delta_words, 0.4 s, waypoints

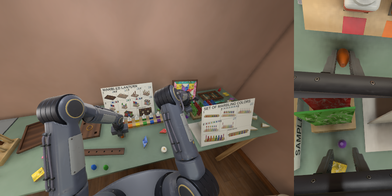R 341 658 534, 36 93 8, 21 0 -98, 40. L -189 721 359, 0 100 0, 98 0 21, 25. Base. Camera 735, 0 67 74, 100 0 0

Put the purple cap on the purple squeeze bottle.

R right 15 down 37 away 5 L right 0 close 6 B500500500
